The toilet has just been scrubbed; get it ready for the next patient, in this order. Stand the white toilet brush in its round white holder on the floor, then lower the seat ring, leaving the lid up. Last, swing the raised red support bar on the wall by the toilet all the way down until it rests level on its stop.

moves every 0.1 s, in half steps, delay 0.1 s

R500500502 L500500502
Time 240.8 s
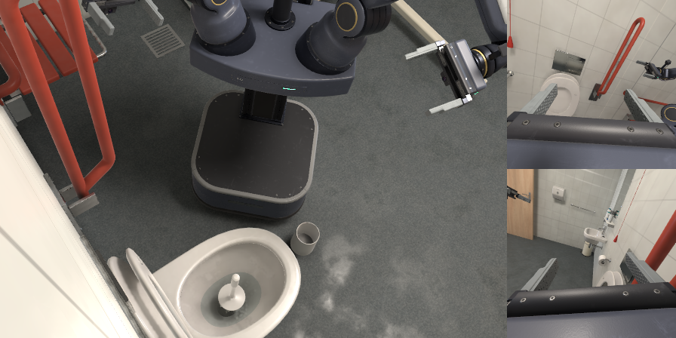C563 R458709434561507421428464441110e473660520 L599709407408507461461473588110e616661483

R500502502 L500502502
R500506502e500508500 L500508502e500508500
R500514500e500518500 L500514500e500518500
R500524500e500526502 L500522500e500526502
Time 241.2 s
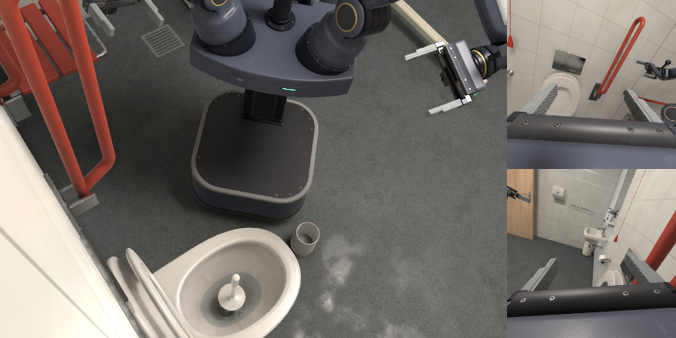C563 R458710434561507421428464441110e473661520 L599710407408507461461473588110e616662483

R500530502e500534500 L500530502e500532502
R500538502e500538500 L498538502e500538500
R500546502e497542496 L500546502e501542496
R500552500e495542493 L500552500e503542493
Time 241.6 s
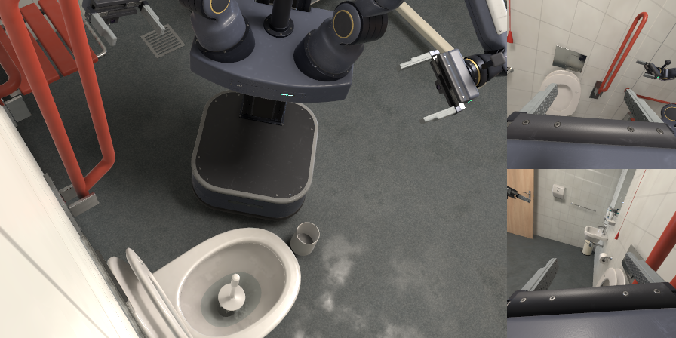C563 R458718434561507421428464441110e473667520 L599718407408507461461473588110e616668483

R500546500e497542496 L500546500e502542498
R500544502e498544500 L500544500e500542500
R498538502e500542502 L500538502e500540500
R500540502e500540500 L500540502e500540500
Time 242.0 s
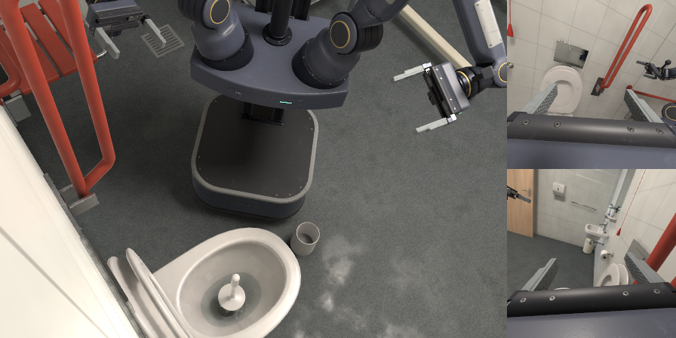C563 R458729434561507421428464441110e472679519 L599729407408507461460473588110e616680482

R500538500e502540500 L498536502e498540502
R500538500e500542500 L500538502e498540502
R500540502e500542500 L500542502e500542500
R500540502e500542500 L500542500e500542500
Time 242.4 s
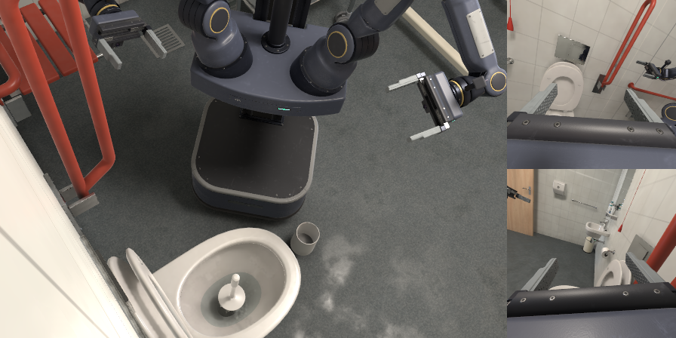C563 R458737434561507421428464441110e472685519 L599737407408507461460473588110e616687482

R500542502e500542500 L500542500e500542500
R500540502e500542500 L500540502e500542500
R500538500e500540502 L500538502e498540502
R498540500e498540500 L500540502e500540500
